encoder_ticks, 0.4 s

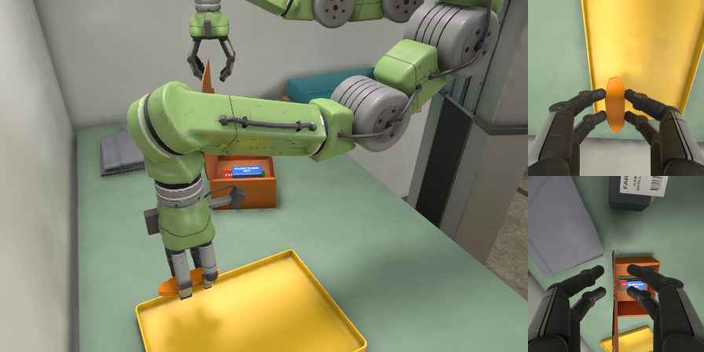R joints -7 -11 86 40 114 155 -59, 511 -143 237, 0 0 -100, -100 1 0, 31, tips 18 -24 146, 18 24 147, -18 24 147, -18 -24 147. L joints 25 11 33 62 130 134 37, 519 405 102, 1 1 -100, -37 93 0, 24, tips 18 18 146, 18 -22 146, -18 -20 146, -18 20 146. Torso joints 778. Base. Camera 427 812 540, -4 -84 -54, -100 5 0
1967,1928,3023,2507,3342,3813,1380,31,18,-24,146,18,24,147,-18,24,147,-18,-24,147,2335,2175,2427,2751,3532,3567,2472,24,18,18,146,18,-22,146,-18,-20,146,-18,20,146,778,0,0,2048

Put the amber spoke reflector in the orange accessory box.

1967,1929,3021,2507,3343,3813,1381,32,18,-24,146,18,24,147,-18,24,146,-18,-24,147,2249,1952,2583,2884,3425,3717,2360,9,18,10,143,18,-9,142,-18,-9,143,-18,8,142,778,0,0,2048
